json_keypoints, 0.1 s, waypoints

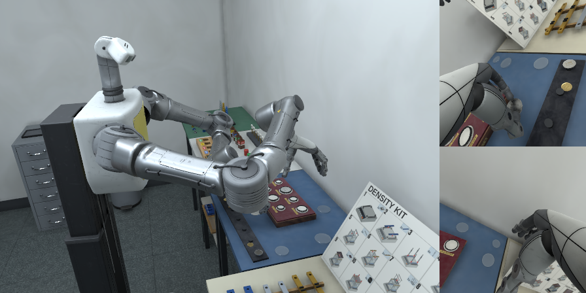R 647 -116 273, 0 0 -100, 100 0 0, 104, tips 9 -10 133, 25 112 135, 7 113 135, -11 113 131. L 499 -29 71, 1 -3 -100, -91 42 -2, 15, tips 16 -30 123, 18 -72 124, 7 -49 68, -11 -46 60. Base. Camera 335 -1167 851, 4 91 -40, 100 -7 -6
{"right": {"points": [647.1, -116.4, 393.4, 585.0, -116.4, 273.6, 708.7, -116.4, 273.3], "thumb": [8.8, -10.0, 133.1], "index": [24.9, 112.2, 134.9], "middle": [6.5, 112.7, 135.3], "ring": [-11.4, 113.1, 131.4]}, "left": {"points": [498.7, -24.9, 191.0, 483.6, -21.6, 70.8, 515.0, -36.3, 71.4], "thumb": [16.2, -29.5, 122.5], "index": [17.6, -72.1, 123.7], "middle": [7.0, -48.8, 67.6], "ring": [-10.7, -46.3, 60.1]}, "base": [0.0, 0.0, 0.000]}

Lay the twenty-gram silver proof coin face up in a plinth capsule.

{"right": {"points": [647.0, -115.9, 393.4, 584.9, -116.0, 273.5, 708.6, -115.9, 273.3]}, "left": {"points": [574.1, -3.7, 195.4, 566.3, -2.3, 75.3, 585.0, -9.5, 75.6], "thumb": [17.2, -46.2, 117.0], "index": [20.4, -55.5, 116.4], "middle": [7.1, -48.0, 68.2], "ring": [-10.6, -44.7, 61.6]}, "base": [-0.1, 0.0, 0.000]}
